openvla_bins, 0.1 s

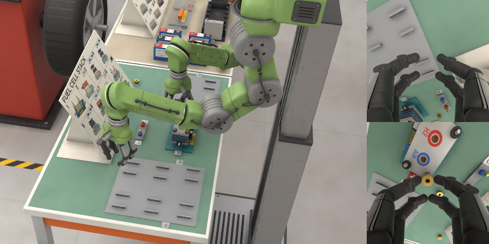R -24 -51 1839, -4 73 68, -91 25 -32, 19, tips 18 -17 147, 18 18 147, -18 8 144, -18 -8 144. L -210 110 1628, -7 74 67, -83 -42 37, 28, tips 18 22 147, 18 -22 147, -18 -22 147, -18 22 146. Base. Camera 1296, 5 -74 -67

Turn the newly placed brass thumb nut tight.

126 129 126 129 98 100 47 128 128 128 128 130 128 128 128 128 128 128 128 128 128 128 128 128 128 57 128 128 128 128 128 128 128 128 128 128 128 128 128 128 128
